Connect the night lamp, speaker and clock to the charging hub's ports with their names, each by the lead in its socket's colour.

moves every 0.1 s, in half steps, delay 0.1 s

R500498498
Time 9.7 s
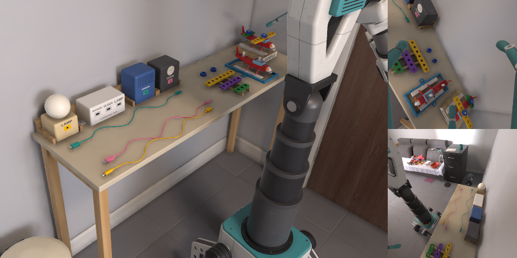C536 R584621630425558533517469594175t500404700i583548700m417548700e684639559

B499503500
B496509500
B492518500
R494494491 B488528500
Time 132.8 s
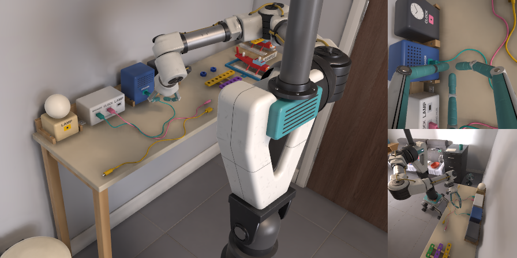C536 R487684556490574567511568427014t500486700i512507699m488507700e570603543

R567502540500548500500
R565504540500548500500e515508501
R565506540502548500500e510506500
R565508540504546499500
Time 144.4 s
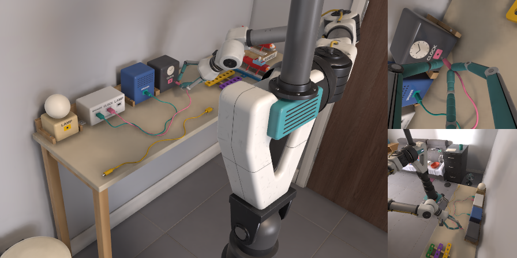C536 R504692594446570546553571454013t500473700i506500699m494500699e620601536

hold
R495498503502498500500e489494504
R487500509502494500500
R484502509
R483506507
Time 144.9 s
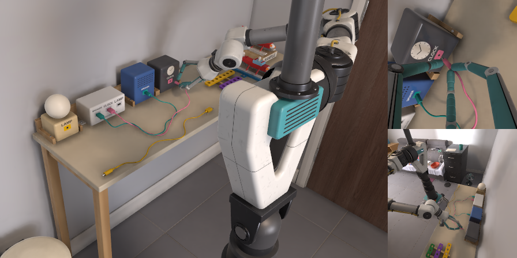C536 R503692595445570546554572455013t500473700i506500699m494500699e619601536

R486504503
R490504500
R492502500
hold
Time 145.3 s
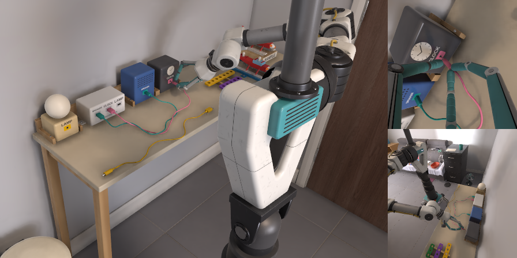C536 R500693596445570545554572456013t500473700i506500699m494500699e616601537

hold
R497498496
hold
hold
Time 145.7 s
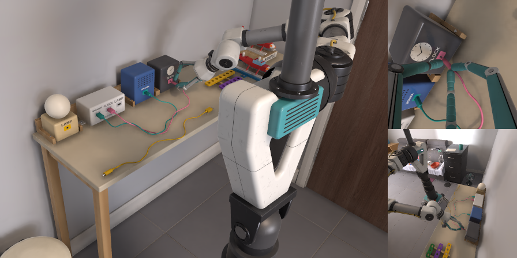C536 R500693596445570546554572456013t500473700i506500699m494500699e615601538

hold
R498498498
R496498501
R493498504503500504500
R491496504507500507500
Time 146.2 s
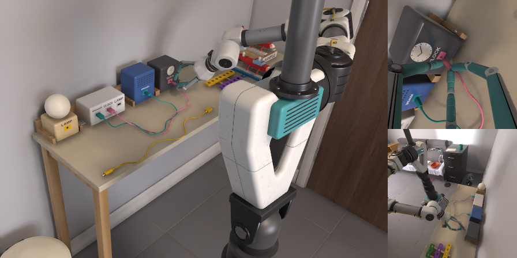C536 R500694597445570546554572456013t500473700i506501699m494500699e615601538

R489494506511498512500
R487492509511498514500
R486492511511498514500
R484492511511498514500
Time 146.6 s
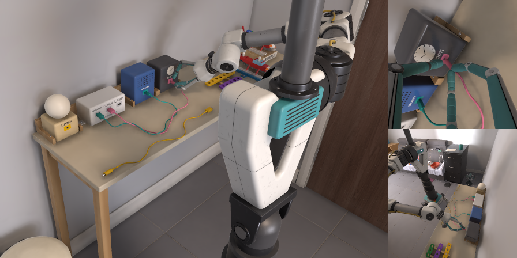C536 R498693598441564548550577460013t500473700i505502699m494501699e615603538

R480492512
R476492515505500507500i491493496m511494496
R476492515i490492496m512493496
R482494512
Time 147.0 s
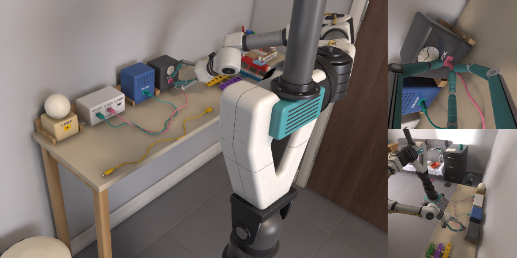C536 R497692599437560550547580463015t500473700i506505699m493504700e616605537

R492496502i489495496m512495496
R499502494m511499497
R509506486t500497501i491498497m509499497
R511504486t500496501
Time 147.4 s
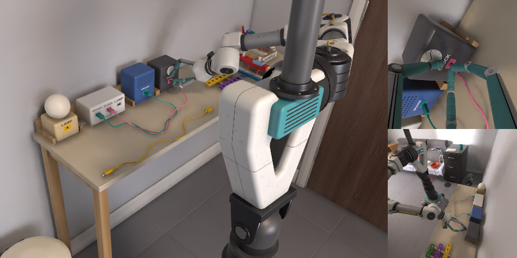C536 R495692600437559551546581463010t500474699i505499699m496499699e615605538

R512502487t500499500
Rt500501500
R503500493
hold
